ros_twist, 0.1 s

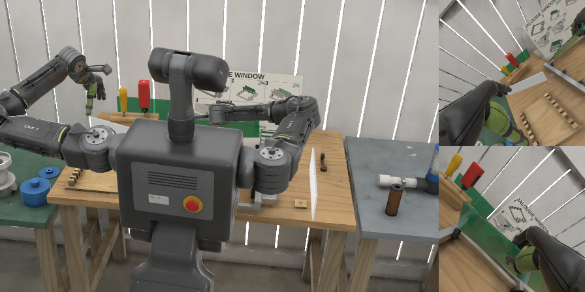R 614 16 162, 40 -3 -91, 89 24 39, 0, tips 15 39 124, 22 55 125, 4 54 125, -13 52 122, -28 52 109. L 424 391 300, -1 0 -100, -100 1 1, 96, tips 15 12 123, 21 -106 124, 4 -106 125, -13 -107 122, -28 -104 102. Base. Camera -1086 -275 1134, 84 14 -52, 18 -98 3

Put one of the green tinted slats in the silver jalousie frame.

right_twist: {linear: {x: 0.005, y: 0.001, z: -0.024}, angular: {x: 0.06, y: 0.05, z: -0.11}}
right_gripper: {position: 0.000}
right_thumb: {thumb_x: 0.000, thumb_y: 0.000, thumb_z: 0.000}
right_index: {index_x: 0.000, index_y: 0.000, index_z: 0.000}
right_middle: {middle_x: 0.000, middle_y: 0.000, middle_z: 0.000}
right_ring: {ring_x: 0.000, ring_y: 0.000, ring_z: 0.000}
right_little: {little_x: 0.000, little_y: 0.000, little_z: 0.000}
left_twist: {linear: {x: 0.000, y: 0.000, z: 0.000}, angular: {x: 0.00, y: 0.00, z: 0.00}}
left_gripper: {position: 0.096}
left_thumb: {thumb_x: 0.000, thumb_y: 0.000, thumb_z: 0.000}
left_index: {index_x: 0.000, index_y: 0.000, index_z: 0.000}
left_middle: {middle_x: 0.000, middle_y: 0.000, middle_z: 0.000}
left_ring: {ring_x: 0.000, ring_y: 0.000, ring_z: 0.000}
left_little: {little_x: 0.000, little_y: 0.000, little_z: 0.000}
cmd_vel: {linear: {x: 0.000, y: 0.000}, angular: {z: 0.00}}
